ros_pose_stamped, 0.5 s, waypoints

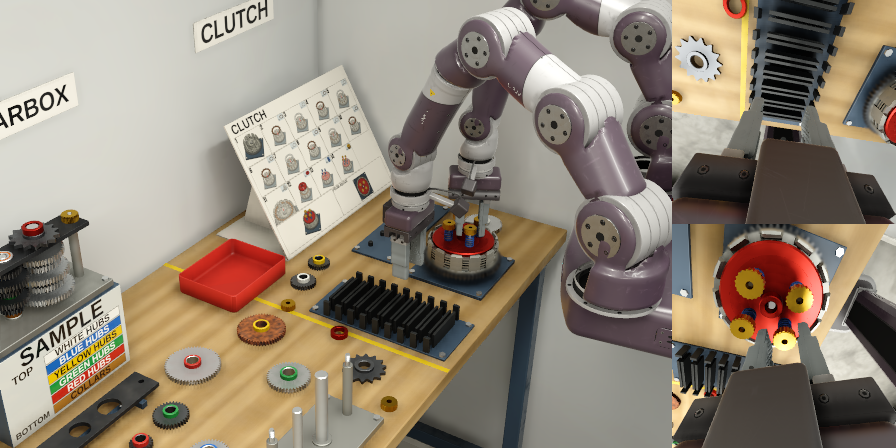R 374 -188 116, 0 0 -100, -94 -34 0, 32. L 427 14 135, -1 0 -100, -14 -99 0, 45. Base. Camera -35 1343 1019, 36 -79 -50, -91 -41 0
right_pose: {position: {x: 0.3742, y: -0.1881, z: 0.1164}, orientation: {x: -0.819, y: 0.574, z: -0.001, w: 0.002}}
right_gripper: {position: 0.0315}
left_pose: {position: {x: 0.4270, y: 0.0138, z: 0.1353}, orientation: {x: 0.998, y: -0.069, z: -0.004, w: 0.000}}
left_gripper: {position: 0.0451}
base: {forward: 0.0000, left: 0.0000, turn_left: 0.000}

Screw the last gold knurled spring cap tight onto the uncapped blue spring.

right_pose: {position: {x: 0.3743, y: -0.1887, z: 0.1166}, orientation: {x: -0.999, y: 0.054, z: 0.000, w: 0.004}}
base: {forward: -0.0001, left: 0.0000, turn_left: 0.000}
